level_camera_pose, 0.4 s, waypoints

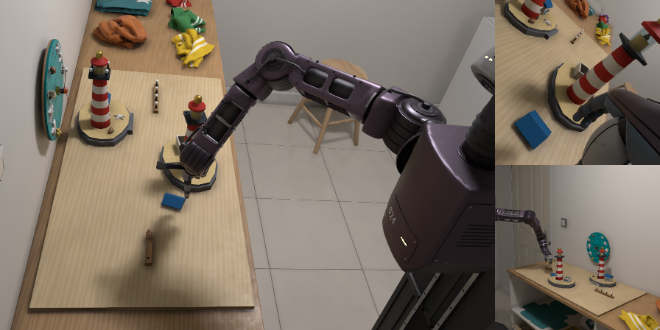R 0 901 963, 1 100 0, -1 0 100, 60, tips 12 3 105, 20 76 105, 5 76 105, -8 34 56, -18 33 50. Base. Camera 1032, 11 64 76, 99 -17 0
R500725491501600500499500600060t500500500i500500500m500500500r500500500l500500500 B500500500

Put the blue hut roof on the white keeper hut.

R498743500500600500522500597060
